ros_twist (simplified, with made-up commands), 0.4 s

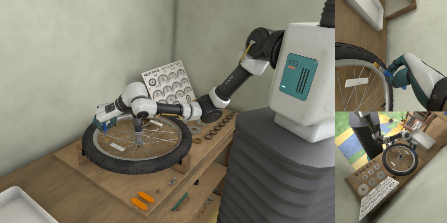R 499 -474 969, 4 -51 -86, 100 -3 6, 9, tips 16 33 125, 23 57 126, 7 57 125, -10 43 56, -22 42 51. Base. Camera 645 387 1477, -40 -80 -45, -90 43 4

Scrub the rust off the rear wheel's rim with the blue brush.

twist: {linear: {x: -0.136, y: 0.083, z: 0.006}, angular: {x: 0.29, y: -0.11, z: -0.61}}
gripper: {position: 0.000}
thumb: {thumb_x: 0.000, thumb_y: 0.000, thumb_z: 0.000}
index: {index_x: 0.000, index_y: 0.000, index_z: 0.000}
middle: {middle_x: 0.000, middle_y: 0.000, middle_z: 0.000}
ring: {ring_x: 0.000, ring_y: 0.000, ring_z: 0.000}
little: {little_x: 0.000, little_y: 0.000, little_z: 0.000}
cmd_vel: {linear: {x: 0.000, y: 0.000}, angular: {z: 0.000}}
